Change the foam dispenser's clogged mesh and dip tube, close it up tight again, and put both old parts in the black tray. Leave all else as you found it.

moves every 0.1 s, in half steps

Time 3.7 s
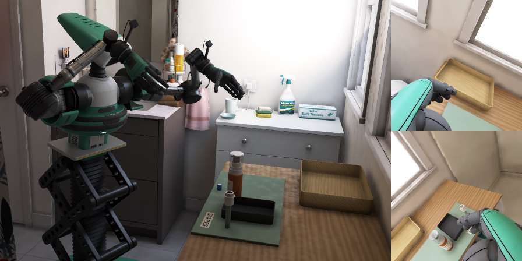C515 R473560637576555536525526407096t515488623i521606624m504606625r487607622l472604602e381574592 L536579696523559422409486462096t515512623i521394624m504394625r487393622l472396602e496600791

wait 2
Li501500500r500511501l500502501
Li502500500m501500500r500542494l502524507
Lm502500500r502564467l506554496
Li502500500r503552448l507561468
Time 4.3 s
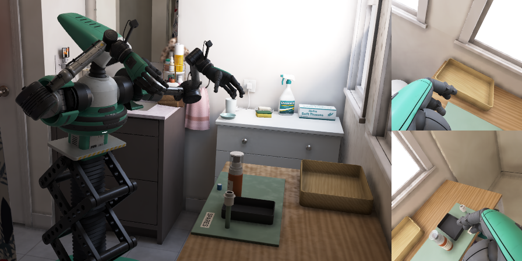C515 R473560637576555536525526407096t515488623i521606624m504606625r487607622l472604602e381574592 L536579696523559422409486462096t515512623i523395624m505394625r488436614l474422609e496600791

Lr502524456l504538454
Ll502512463
Lr500500495l500500483
Lr500499495l501500494
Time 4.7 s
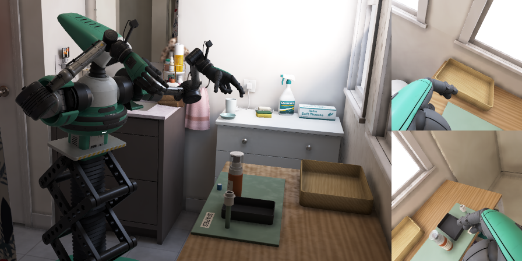C515 R473560637576555536525526407096t515488623i521606624m504606625r487607622l472604602e381574592 L536579696523559422409486462096t515512623i524395624m506394625r490460570l478461562e496600791

R499494502 L499494502r500499496
R499484502e512500502 L499482502e502496491
R496470502e516494505 L497468500r500500499e500488487
R496456502498500499500e512480507 L497456500498500499500e497476488
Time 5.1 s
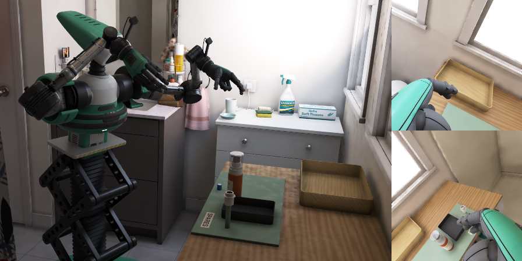C515 R473557637576555536525526407096t515488623i521606624m504606625r487607622l472604602e383573593 L536575696523559422408486462096t515512623i524395624m506394625r490460567l479461559e497599789

R498450503e513474510 L498450503e498470486
R499444502e517470511 L499444502e505470478
R501452498e510470510 L501452498e501470483
R502458497e504470508 L501460498e497468488
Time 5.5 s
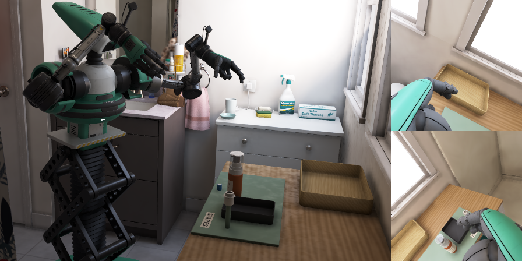C515 R472545638576555536526525407096t515488623i521606624m504606625r487607622l472604602e385566595 L536564697523558422408486462096t515512623i524395624m506394625r490460566l479461559e497592786

R501458498e504470508 L500458500e496466492
R500460500e504470508 L498458499e497468490
R499462502e504472508 L500460500e497468490
R500460500e505472507 L500462500e496470492
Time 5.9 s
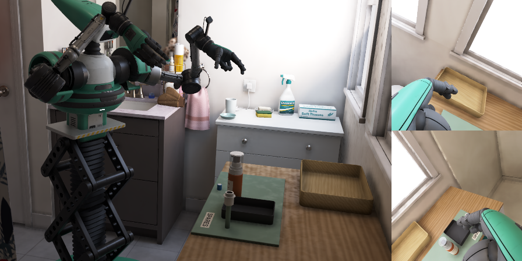C515 R472536637576555536526525407096t515488623i521606624m504606625r487607622l472604602e386560597 L536555697523558422408486462096t515512623i524395624m506394625r490460566l479461559e496585784

R501462498e505472507 L501464498e496470492
R503464500e505472507 L501464498e497470490
R500466500e505476507 L500466500e497474490
R500468500e508480506 L500468500e496476489
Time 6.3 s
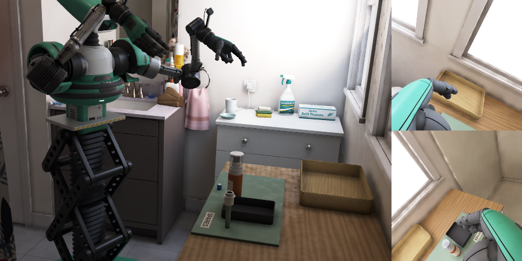C515 R473528637576555536526525407096t515488623i521606624m504606625r487607622l472604602e388554598 L536547696523558422409486462096t515512623i524395624m506394625r490460566l479461559e495579782

R501468498e509480507 L501468498e496476486
R501472498e509484507 L501472498e494478488
R500484500502500501500e511496509 L501484498502500501500e494492488
Re511506506 Le497504488
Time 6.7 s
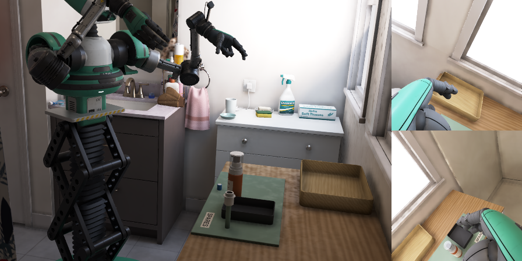C515 R473522637576555536526526407096t515488623i521606624m504606625r487607622l472604602e390551600 L536541696523559422409485462096t515512623i524395624m506394625r490460566l479461559e494575779

R503500500
hold
R500496500
hold
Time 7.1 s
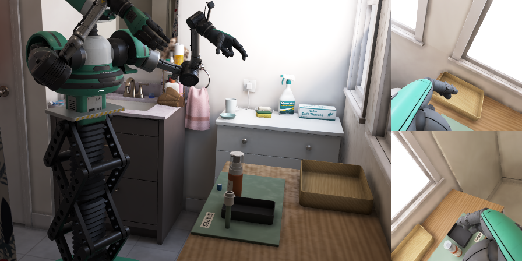C515 R473523637576555536525526407096t515488623i521606624m504606625r487607622l472604602e391552600 L536542696523559422409485462096t515512623i524395624m506394625r490460566l479461559e494576778

B501500501
B504498504
B510496509
B516493515
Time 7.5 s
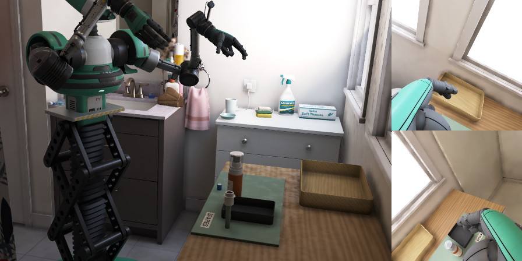C515 R474522637575555537527526407096t515488623i521606624m504606625r487607622l472604602e393552599 L537541697524559423409485461096t515512623i524395624m506394625r490460566l479461559e495576778

B521491521
B526490525
B531488529
B535487533
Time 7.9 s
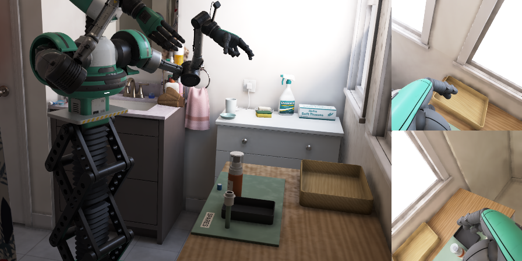C515 R486523632572555542533526409096t515488623i521606624m504606625r487607622l472604602e408552589 L544541697529559425412485455096t515512623i524395624m506394625r490460566l479461559e496576775

B538486536
B540485538
B541484539
B541484539
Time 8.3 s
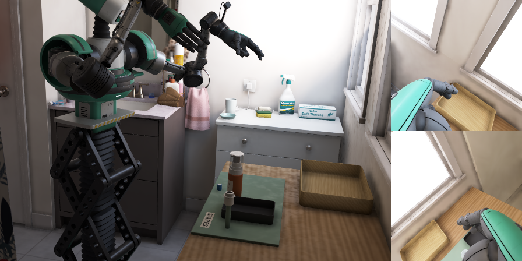C515 R506523628567555550543526414096t515488623i521606624m504606625r487607622l472604602e432552576 L556542699538559428418485445096t515512623i524395624m506394625r490460566l479461559e498576771

B541484539
B539485538
B537486536
B534487533
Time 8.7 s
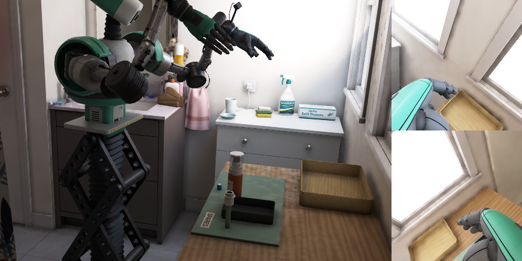C515 R525523626561555558553526419096t515488623i521606624m504606625r487607622l472604602e457552566 L567542702545559433425485436096t515512623i524395624m506394625r490460566l479461559e501575767

B531488529
B526490525
R496498502 L496498502 B521491520
B516493515
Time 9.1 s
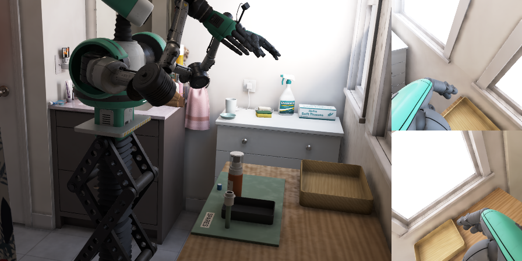C515 R538523626556555562559526424096t515488623i521606624m504606625r487607622l472604602e476552561 L574542705550559437430485430096t515512623i524395624m506394625r490460566l479461559e503575765

B511496510
hold
hold
hold
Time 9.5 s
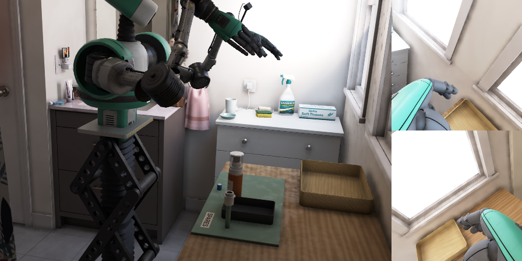C515 R541523626555555563561526425096t515488623i521606624m504606625r487607622l472604602e480552560 L576542706552559438431485429096t515512623i524395624m506394625r490460566l479461559e504576764

hold
hold
hold
hold
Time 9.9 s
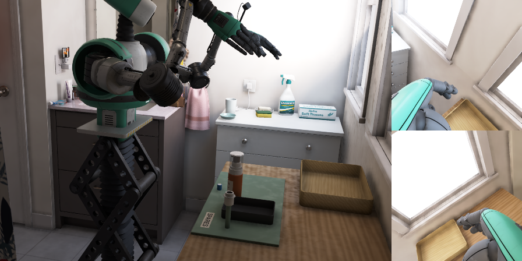C515 R541523626555555563560526425096t515488623i521606624m504606625r487607622l472604602e480552560 L575542706552559438431485429096t515512623i524395624m506394625r490460566l479461559e504575764

hold
hold
R499512502496498502500t500502501i500498501m500498500r500498500l500499501e490494490 L496522486498504499500t500498501i500505501m500502500
R499530502491498505500t500507501i500493501m500492500r500492500l500495503e484486485 L494548469498508496500t500493501i500511501m500508500
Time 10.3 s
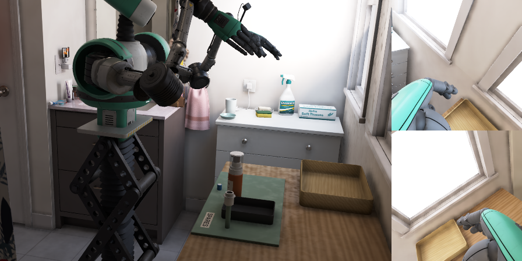C515 R541524626554556563561525425096t515488623i521605624m504606625r487606622l472604602e479551559 L575543705551558437430485430096t515512623i524396625m506394625r490460566l479461559e503577764

R500548503487496510500t500511501i500489501m500488500r500488500l500492504e479482481 L491570457497510495500t500489501i500507501m500512500
R500558503483496512500t500513500i500487500m500488500r500488500l501492504e482488484 L490580449495512493500t500493501i500505500m500511500
R500566503480496512500t500506500i500495500m500499500r500495500e490502490 L489590446495512493500t500495500i500504500m500505500
R501568506479494514500t500517501i500492501m500495500r500494500l500494502 L488590444495514493500t500494501i500503500m500502500
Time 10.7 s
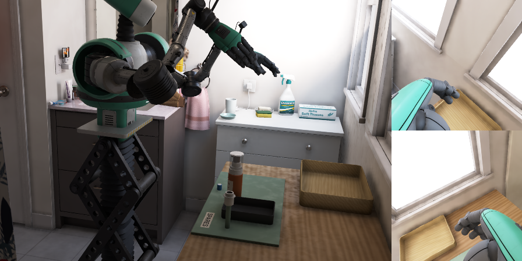C515 R541536627548567557561521424076t515502624i521591625m504594625r488593622l472596607e476549556 L573560694548554431424487436081t515502625i524406626m506406625r490460566l479461559e495587765

R501570506480494515500t500503500i500498500m500498500r500498500l500499500 L488588444495514493500t501473500i499512501m500511499r500500497l500499498
R501570506480494515500i500497500m500495500r500496500l500497501e500504500 L489588446494514495500t500499500i500501500m500501500r500500499l500499500
R502570504479494514500t500506500i500498500e497492498 L484590446494514495500t501481499i499510500m500510499r500500498l500500499
R502568504479494514500t502529496i500487499m500492499e502494501 L477590449495514493500t499512499i500495499m500495500r500500501l500500501
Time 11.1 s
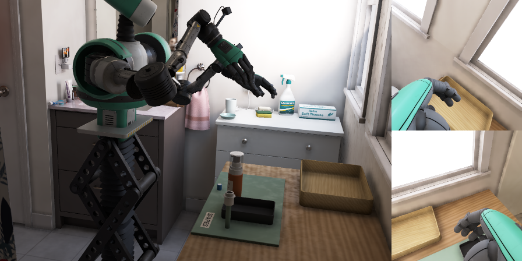C515 R541552628537580547562516424067t515507625i521588626m504591625r488589622l472592608e476550556 L570580682543549424417488445062t516489625i523412626m506412625r490460565l479460559e486597764

R501570506479496514500t500502500i500499500m500499500e508504506 L469588452495512493500
R501570506479496514500t500489500i500504500m500499500 L461586456495512493500l500500501
R501570506479494514500t499481501 L453584460495514493500
R501572506480494515500 L443582465495514493500e437518509
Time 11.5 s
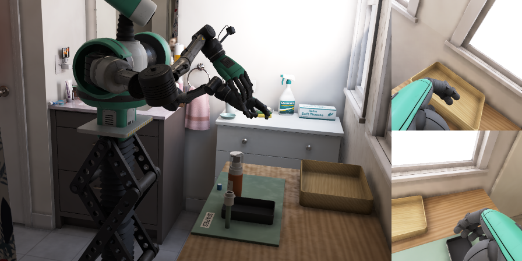C515 R541568628527590535564511424065t515508625i521588626m504588625r488589622l473591608e478552558 L562599672538545419412491454074t515498625i523408625m506408625r490460566l478461559e473604764

R501570506482494514500 L437578470495514493500
R501570506480494512500e515500517 L433574475495514493500
R502570507479496514500e516486515 L429574477495514493500
R501570506479496514500e518494519 L430574475495514493500
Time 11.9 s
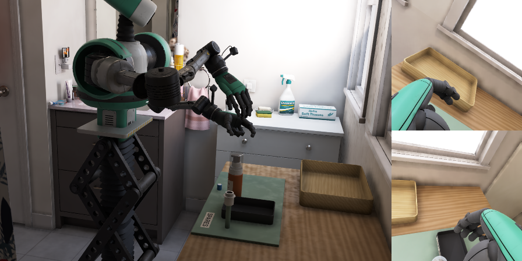C515 R541584629516596522566506425067t515506624i521588626m504588625r488589622l473591608e481553561 L547615666531540414407494464075t515498624i523408625m506408625r490460566l478461559e458606765

R501570506479494514500e520510523 L442576464495514493500
R501570506480494512500e520516526 L459578452495514493500
R502568507482496514500e520516526 L479580440495514493500
R502562504483496512500 L497574436495514493500
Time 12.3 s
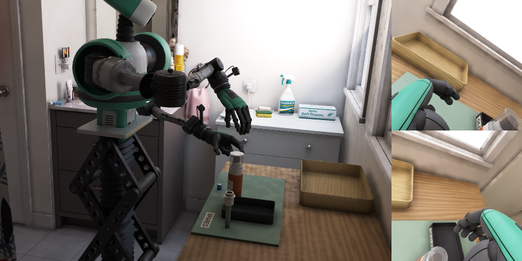C515 R540600630505600507569502427068t515506624i521588626m504588625r488589622l473591608e486555567 L538632655524535409403498474075t515498624i523408625m506408625r490460566l478461559e448612757

R502548504485496509500 L505558445497512495500
R500532503491498505500 L508540461497508498500
R499514502 L506520479
hold
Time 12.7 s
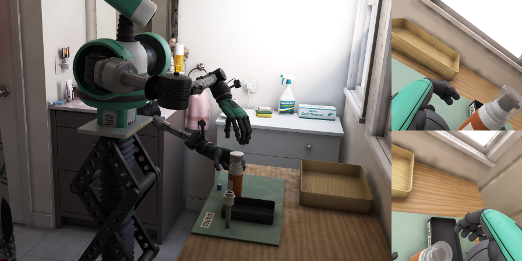C515 R541607630500600500570500428068t515506624i521588626m504588625r488589622l473591608e488558570 L539642646519532407402500480075t515498624i523408625m506408625r490460566l478461559e449617748

L500500500
hold
R500502500t500503500i500499500m500497500r500497500l500496501 L501502496t500498500i500503500m500503500
R501514496500502500500i500497500 L507516472t500495500i500505500m500505500
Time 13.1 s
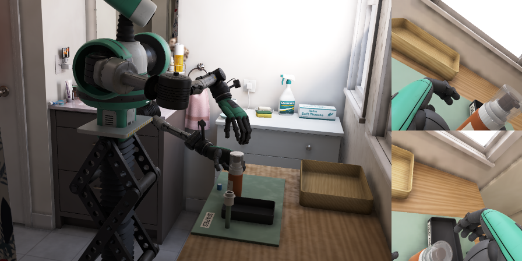C515 R540607630500600500570500428067t515506624i521588626m504587625r488588622l473590609e488558570 L539642646519533407402500480074t515498624i523408625m506408625r490460566l478461559e449617748

R503528490500506500500r500497500 L515532446501500498500i500505500m500505500
R504540488500510500500t500503500i500500499 L514534437t500496500i500505500m500505500
R504548488500512500500t501517499i500494500m500495500 L512526443t500496500i500505500m500505500
R502550494500512500500t500504500i500499500m500499500 L508518458t500496500i500505500m500505500
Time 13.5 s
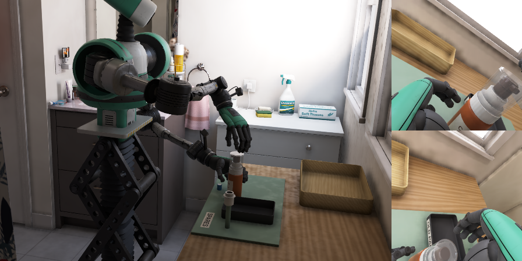C515 R541616628500600500565500424058t515512624i521585625m504584625r488586622l473587609e487562571 L541649634519533407402500480062t515493624i523415625m506415625r490460566l478461559e451622734

R500548500500512500500t500497500m500501500e504518514 L506510474t500496500i500505500m500505500
R498546503500512500500t499491500 L502506488t500496500i500505500m500505500
R499544502500510500500m500501500 Lt500496500i500505500m501505500
R500536500500506500500 Lt500496500i500505500m501505500
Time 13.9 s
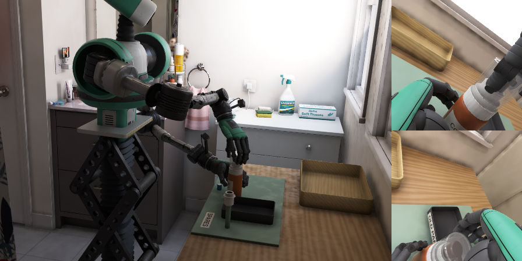C515 R541626628500600500558500419060t515510624i521585626m504585625r488586622l473587609e488566573 L542650630519533407402500480051t515488624i523421625m506421625r490460566l478461559e451623730

R501526498 L500500500t500496500i500505500m500504500
R498522499 Lt500499500i501500500m499500500
R500520500 L500500500t501483498i500507499m499506499r500500499l501500499
R500518500 Lt502468492i499514497m500514496r500500497l501500497
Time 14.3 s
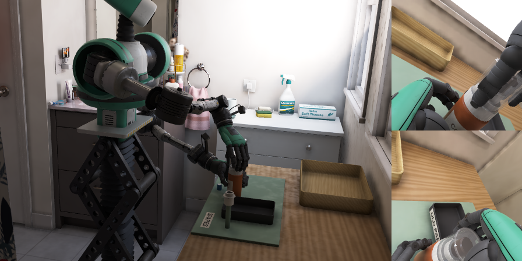C515 R541631628500600500557500418060t515509624i521585626m504585625r488586622l473587609e488569574 L542650630519533407402500480048t515486625i524423625m506423625r490460566l478461559e451623730

R500518500 L500500500t504458486i498521495m500520493
L500502500t503461487r500500497
R500502500 Lt503460486i497524494m499523492r500500497l501500498
Ll501499498
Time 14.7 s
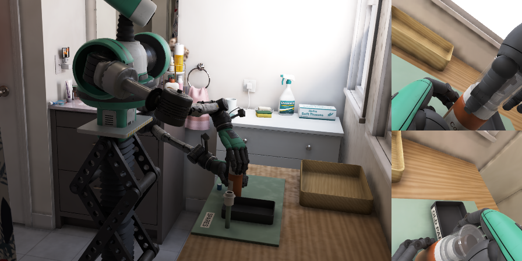C515 R541634628500600500557500418060t515509624i521585626m504585625r488586622l473587609e487570574 L542650630519533407402500480043t515483624i524425625m506424625r490460562l479460556e451623729

R500500500 Lm499522493r500500497l500499498
Li498523494r500500497l500500498
hold
Rt500503500i500498500m500497500r500497500l500498500 Lt504458485r500499497l500499498
Rt500505500i500496500m500495500r500495500l500495500
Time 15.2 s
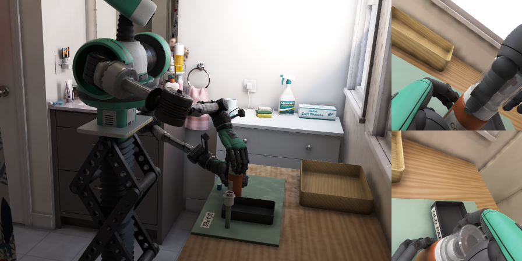C515 R541634628500600500557500418058t515510624i521584626m504583625r488584622l473586609e487570574 L542650630519533407402500480044t515484624i524425625m506424625r490460558l479459552e451623730

R500500500t500505500i500496500m500495500r500495500
R500500500500498500500t500505500i500495500m500495500r500495500l500496500 Lr500499499l500499499
R500502500t500504500i500495500m500495500r500495500l500496500
R500500500500498500500t500504500i500495500m500495500r500495500l500496500
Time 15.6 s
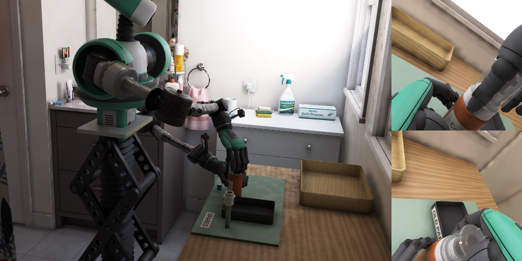C515 R541634628500600500558500419046t515516624i521578626m504577625r488578622l473580609e487570574 L542650630519533407402500480044t515484624i524425625m506424625r490458557l478458551e451623730

Rt500504500i500494500m500495500r500495500l500496500 Lr499499499
R500500500500498500500t500499500i500499500m500495500r500495500l500496500
Rt500499500i500499500m500499500r500494500l500496500
R500500500500498500500t501516497i500491498m500497499r500496500l500495500
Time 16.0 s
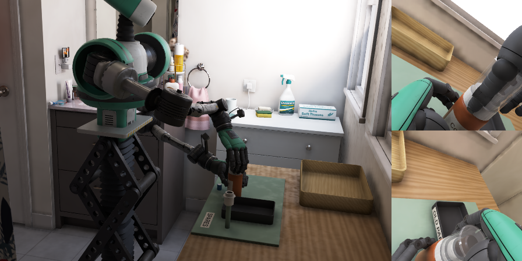C515 R541634628500600500559500419045t515515624i521577626m504574626r488571622l472575609e487570574 L542650630519533408402500480044t515484624i524425625m506424625r490458556l478458551e451623730

R499500502500496500500t502533491i500483496m500493497
R499500502500484500500t504542485i499476494m500488496
R500498500500468500500t503539486i499476494e490482477
R501498498500448500500t502539486i499473493m501486496r500498500l500498500
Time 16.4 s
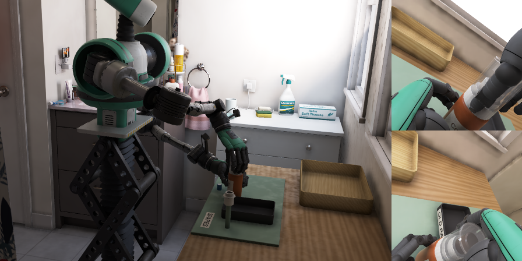C515 R541634628500600500572500431040t519520624i520577626m503573625r488570622l472572609e486569572 L542650630519533408402500480045t517484625i524424625m506424625r490458556l478458551e451623729

R501500498500430500500
R500500500502408501500t498538486e457468435
R499500502502390501500 Lt501457484r500499500
R497500500503384500500t497539486m502488497e444460435
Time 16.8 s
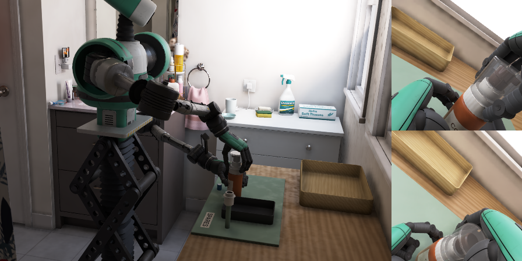C515 R541634628499600499600501495040t516520624i520577626m504574625r488568622l472570609e478562559 L542650630519533408402500480044t516484624i524425625m506425625r490457556l478458551e450622729

R497500500503388500500
R500500500502406501500e480452477
R500500500502428501500t504538486m501485495
R500500500502440501500
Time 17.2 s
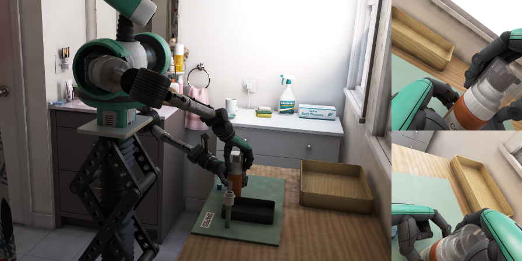C515 R541634628500600500583501556040t512521624i521576626m504575626r488568622l472570609e473553553 L542650630519533407402500480044t515485624i524425625m506425625r490457556l478458551e451623730

R500500500502442501500
R501500498500442500500
R501500498500444500500t506538486
R502500501500444500500e497552500
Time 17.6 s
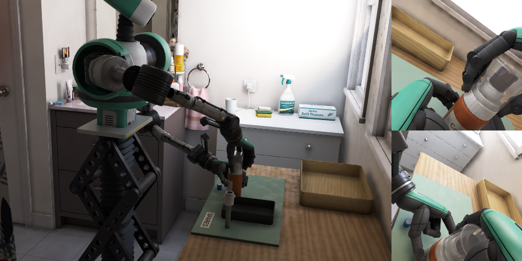C515 R541634628500600500553500585040t513520624i521576626m504574625r488568622l472570609e474551554 L542650630519533407402500480044t515485624i524425625m506425625r490457556l478458551e451623730

R499500502500442500500e496572505
R500500500500426500500e509574520
R500500500500404500500t507539486
R500500500500390500500
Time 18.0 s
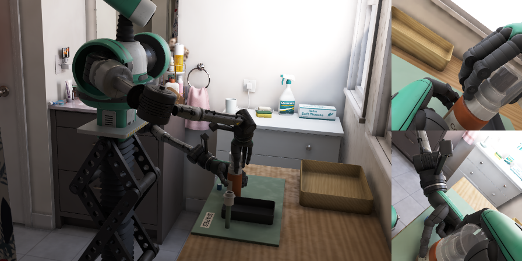C515 R541634627500600500494500600040t514520624i521576626m504574625r488568622l472570609e477565559 L542650630519533407402500480044t515485624i524425625m506425625r490457556l478458551e451623729

R500500500500384500500
R500500500500382500500
R499500502497380500500e565490605
R498500499497380500500e558478607
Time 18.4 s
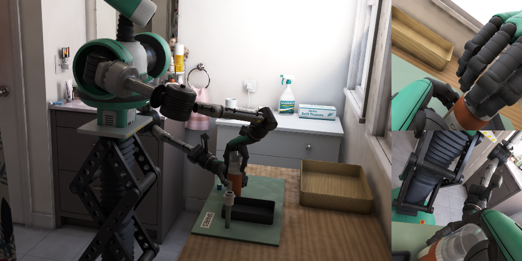C515 R541634628500600501419500559040t515520624i521576626m504574625r488568622l472570609e490567578 L542650630519533407402500480044t515485624i524426625m506425625r490457556l478458551e451623730

R498500499497382500500
R500500497497412500500
R500500497497460500500
hold
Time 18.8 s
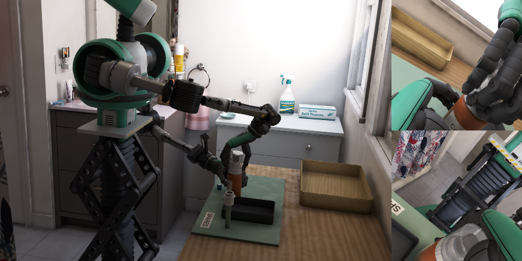C515 R541634628499600501401499513040t515520624i521576626m504574625r488568622l472570609e496565593 L542650630519533407402500480044t515485624i524426625m506425625r490457556l478458551e451623729

R499500494498498499500
hold
Rt505538487i499475494m500487496
R502500497497502500500t502519496i500488498m500494498
